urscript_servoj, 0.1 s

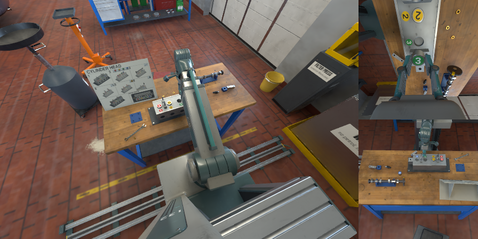R joints 6 105 24 24 0 -105 83, 538 -56 195, 0 0 -100, 100 1 0, 32. Torso joints 654. Base. Head -20 60. Camera 18 148 777, 47 -17 -87, -34 -94 0
servoj([0.1127, 1.8261, 0.024, 0.024, -0.0048, -1.8302, 1.4490])
rq_move(171)
set_torso([0.654])
set_base([0.000, 0.000, 0.0000])
set_head([-0.3477, 1.0459])

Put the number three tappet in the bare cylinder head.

servoj([0.0895, 1.7426, 0.020, 0.020, 0.0026, -1.7452, 1.4737])
rq_move(195)
